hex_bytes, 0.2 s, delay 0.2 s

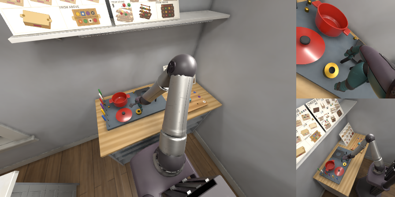R -77 710 522, 0 100 0, -46 0 89, 84, tips 15 -3 124, 24 96 125, 6 96 125, -10 40 66, -22 39 59. Base. Camera 831, 0 76 65, 100 0 0

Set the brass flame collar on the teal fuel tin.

7FB7F88638127F97EF216800800800800800800800800800800800800800800800800800800
